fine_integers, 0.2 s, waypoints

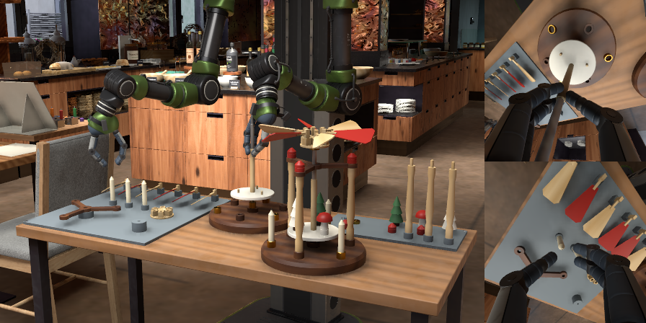R 564 -278 137, -11 8 -99, -80 59 14, 24, tips 0 -21 145, 12 20 146, -12 20 146. L 436 163 194, 14 -24 -96, 48 86 -15, 0, tips 0 8 142, 12 -11 145, -12 -8 145. Base. Camera 1865 1200 539, -78 -59 -21, -60 80 -1
56426,-27839,13705,13877,-27383,-1892,2438,0,-2098,14524,1152,2049,14632,-1151,2050,14632,43591,16347,19387,7116,28433,-3035,0,0,767,14181,1151,-1058,14510,-1152,-754,14474,0,0,0

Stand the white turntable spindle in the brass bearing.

56417,-27842,13713,13875,-27383,-1878,2502,0,-2126,14532,1151,2085,14642,-1151,2086,14642,43556,16354,18631,7121,28434,-3033,0,0,-832,13481,1152,942,13510,-1152,630,13779,0,0,0
